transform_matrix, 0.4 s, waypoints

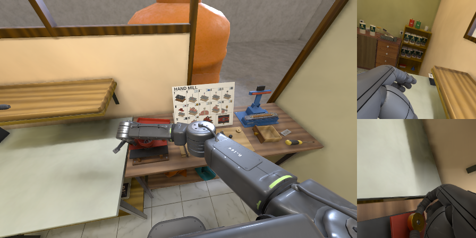R 523 185 107, 2 -21 -98, 75 65 -12, 9, tips 10 23 92, 16 52 91, 5 38 52, -8 36 47, -19 35 42. L 398 421 481, 79 25 -56, 30 -95 0, 81, tips 13 10 103, 18 -89 104, 3 -89 105, -11 -90 102, -24 -88 86. Base. Head -9 46. Camera 132 -10 668, 69 -11 -72, -15 -99 0
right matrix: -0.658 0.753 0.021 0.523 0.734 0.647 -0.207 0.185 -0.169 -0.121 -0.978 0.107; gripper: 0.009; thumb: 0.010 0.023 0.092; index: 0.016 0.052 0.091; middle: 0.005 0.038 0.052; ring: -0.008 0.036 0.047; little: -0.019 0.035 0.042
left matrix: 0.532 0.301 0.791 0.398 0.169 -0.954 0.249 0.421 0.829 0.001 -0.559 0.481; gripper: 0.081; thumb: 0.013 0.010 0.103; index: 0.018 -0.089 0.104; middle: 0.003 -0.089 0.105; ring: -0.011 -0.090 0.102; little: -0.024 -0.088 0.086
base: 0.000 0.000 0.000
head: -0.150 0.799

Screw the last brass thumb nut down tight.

right matrix: -0.510 0.860 -0.011 0.524 0.842 0.497 -0.208 0.185 -0.174 -0.115 -0.978 0.107; gripper: 0.000; thumb: 0.019 0.048 0.074; index: 0.020 0.029 0.076; ring: -0.008 0.035 0.047; little: -0.018 0.035 0.042
left matrix: 0.533 0.301 0.791 0.398 0.169 -0.954 0.249 0.421 0.829 0.001 -0.559 0.481
